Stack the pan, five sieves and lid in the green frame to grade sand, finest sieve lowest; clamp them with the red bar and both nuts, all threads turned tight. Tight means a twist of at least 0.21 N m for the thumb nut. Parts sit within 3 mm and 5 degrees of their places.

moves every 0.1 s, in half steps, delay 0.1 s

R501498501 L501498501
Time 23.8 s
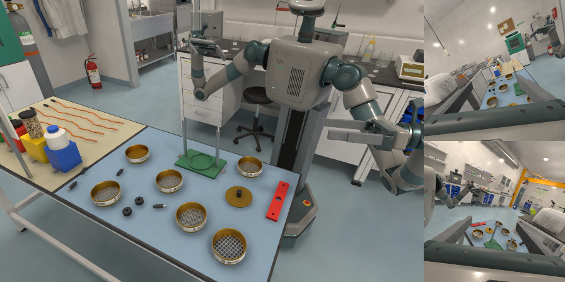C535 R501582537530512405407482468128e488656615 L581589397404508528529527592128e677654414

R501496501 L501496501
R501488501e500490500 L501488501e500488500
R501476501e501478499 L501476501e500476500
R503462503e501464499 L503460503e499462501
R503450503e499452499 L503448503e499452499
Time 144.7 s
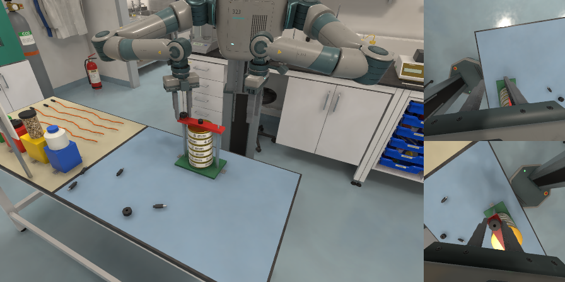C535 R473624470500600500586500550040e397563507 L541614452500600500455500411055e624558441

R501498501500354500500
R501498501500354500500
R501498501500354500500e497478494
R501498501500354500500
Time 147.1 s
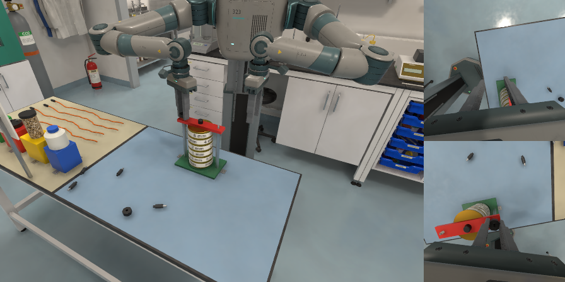C535 R473624470501600500440500580027e396557506 L541614452500600500455500411055e624558441

R500498503501646501500
R500498503501646501500e504516499
R500498503501646501500
R500498503501646501500
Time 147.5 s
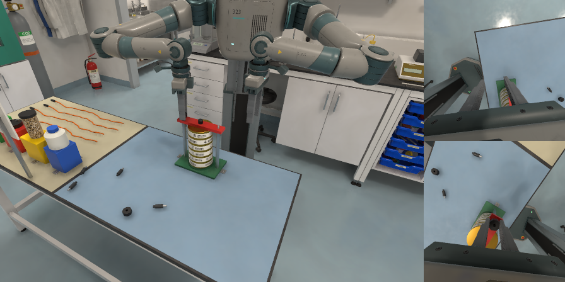C535 R473624470500600499519500598027e397560507 L541614452500600500455500411055e624558441

R500498503501646499500
R500498503501646499500e504514502
R500498503500646500500
R500498503500646500500
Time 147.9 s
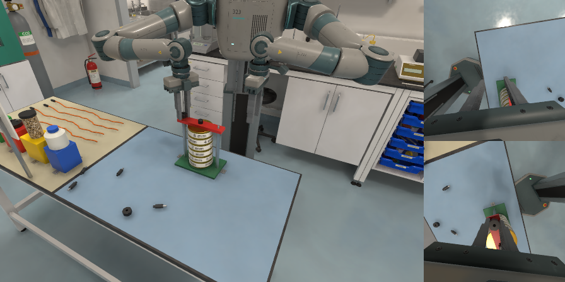C535 R473624470500600500586500552027e397563507 L541614452500600500455500411055e624558441

R500498503500646500500
R500498503500646500500
R500498503500646500500
R500498503500646500500e503516503
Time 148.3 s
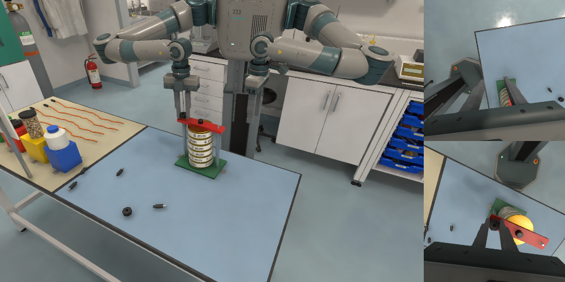C535 R473624470500600500596500471027e398566508 L541614452500600500455500411055e624558441

R500498503500646500500
R500498503500638500500
R500498503500598500500
R500498503500554500500
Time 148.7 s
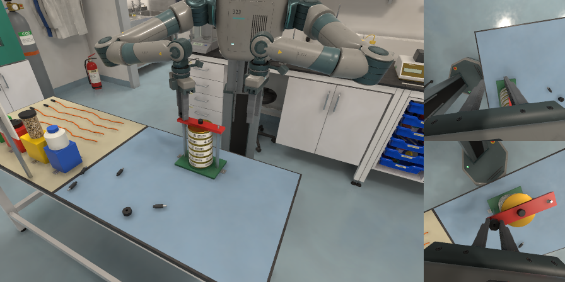C535 R473624470500600500545500411027e399569508 L541614452500600500455500411055e624558441

hold
hold
hold
hold
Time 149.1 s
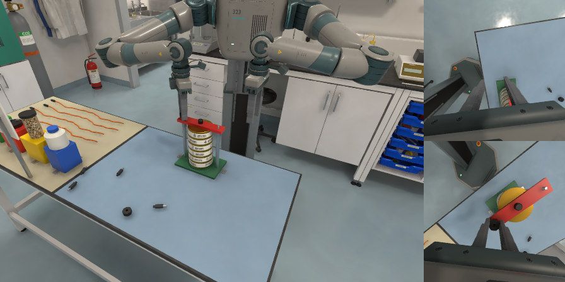C535 R473624470500600500531500405027e399570508 L541614452500600500455500411055e624558441

R500498503500452500513
R500498503500406500500
R501498501499370499500
R501498501500358500500
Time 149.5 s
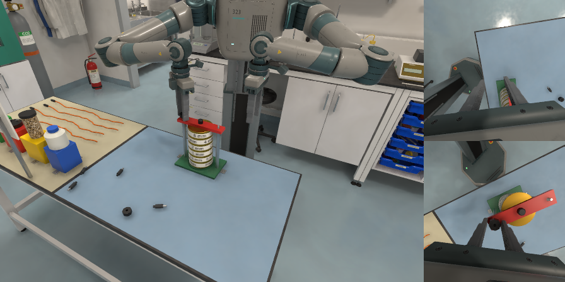C535 R473624470500600500558500418040e399569508 L541614452500600500455500411055e624558441

R501498501500354500500
R504498502500354500500e496476493
R503498503500354500500
R503498503500354500500
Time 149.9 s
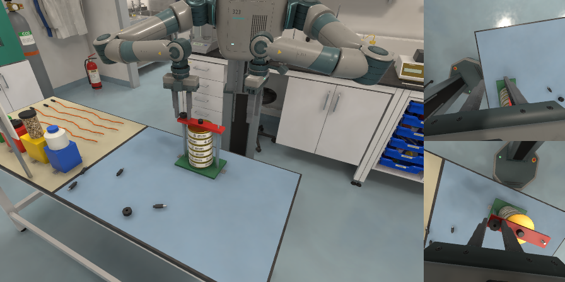C535 R473624470500600500599500488040e398566508 L541614452500600500455500411055e624558441

R503498503500354500500
R501498501500354500500
R501498501500354500500
R501498501500354500500
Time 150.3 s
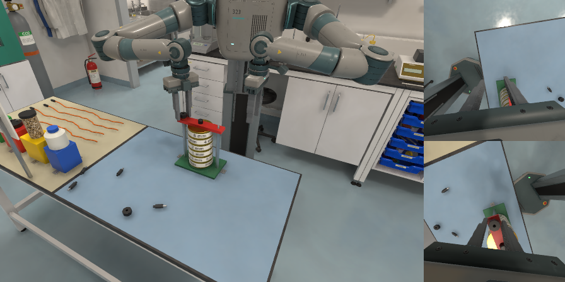C535 R473624470500600500576500566040e397563507 L541614452500600500455500411055e624558441

R501498501500354500500e499478493
R501498501500356500500
R501498501500356500500
R503498503500354500500
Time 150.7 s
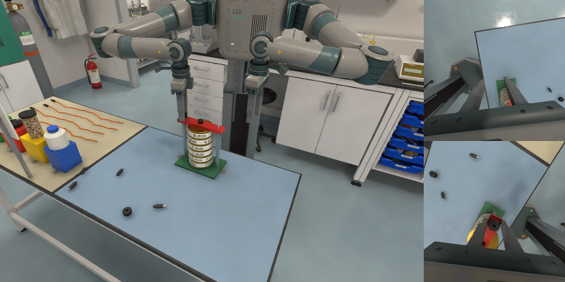C535 R473624470500600500502500600040e397559507 L541614452500600500455500411055e624558441

R503498503500354500500
R503496500499354499500
R503498500499354499500
R501498501499354499500e499478496
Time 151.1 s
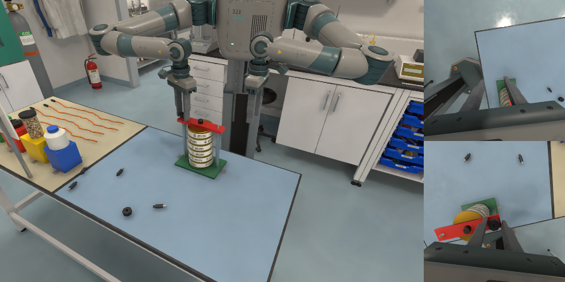C535 R473624470500600500427500568040e396557506 L541614452500600500455500411055e624558441

R503498503500354500500
R503498503500360500500
R503496503500390500500
R501498501500426500500
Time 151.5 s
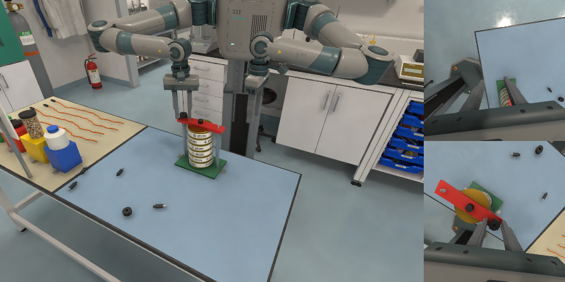C535 R473624470500600500400500493040e396554505 L541614452500600500455500411055e624558441

R501498501500460500500
R501498501
hold
R503498503500500500460
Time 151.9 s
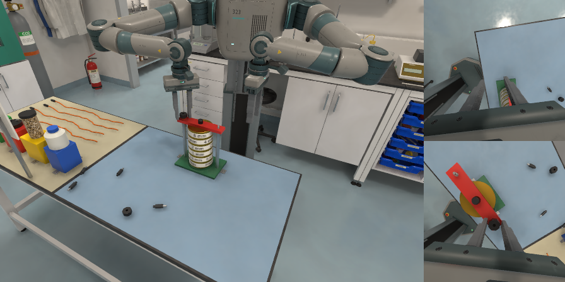C535 R473624470500600500405500469040e396553505 L541614452500600500455500411055e624558441

hold
hold
hold
R501498501500508500500
R501498501500544500500
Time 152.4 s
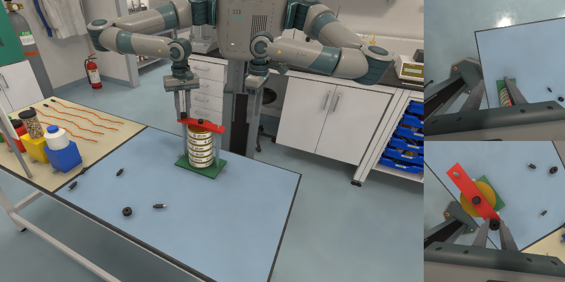C535 R473624470500600500405500469027e396553505 L541614452500600500455500411055e624558441

R501498501499586501500
R501498501499620501500
R501498501499636501500
R500498503499642501500e501512501
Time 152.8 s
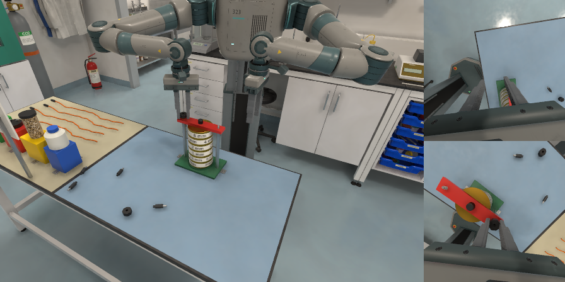C535 R473624470500600500400500507027e396554505 L541614452500600500455500411055e624558441

R500498503499646501500
R500498503500646500500
R500498503500646500500
R500498503500646500500
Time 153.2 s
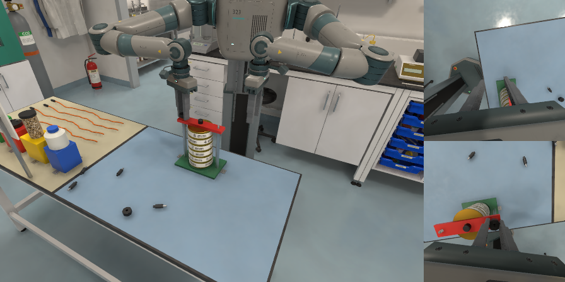C535 R473624470500600500437500578027e396557506 L541614452500600500455500411055e624558441

R500498503500646500500
R500498503501646501500
R500498503501646501500e504514499
R500498503501646501500
